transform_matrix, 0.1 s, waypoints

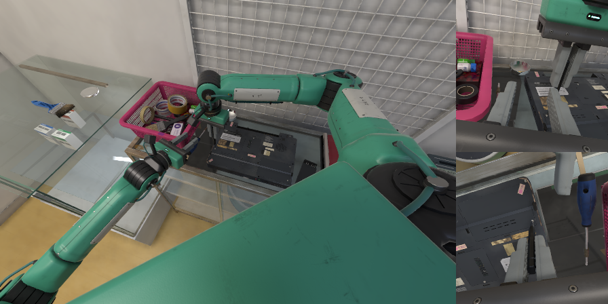R 546 -186 135, 1 0 -100, 77 64 1, 9. L 552 -93 152, 49 -85 -17, -86 -50 0, 40. Camera 121 -34 644, 52 -26 -81, -45 -89 0
right matrix: -0.637 0.771 0.007 0.546 0.771 0.637 0.001 -0.186 -0.004 0.006 -1.000 0.135; gripper: 0.009
left matrix: 0.086 -0.865 0.495 0.552 -0.148 -0.502 -0.852 -0.093 0.985 0.000 -0.171 0.152; gripper: 0.040

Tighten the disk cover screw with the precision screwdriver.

right matrix: -0.983 0.183 0.002 0.546 0.183 0.983 0.005 -0.186 -0.001 0.005 -1.000 0.135; gripper: 0.000
left matrix: 0.092 -0.862 0.498 0.552 -0.151 -0.506 -0.849 -0.093 0.984 0.003 -0.177 0.152
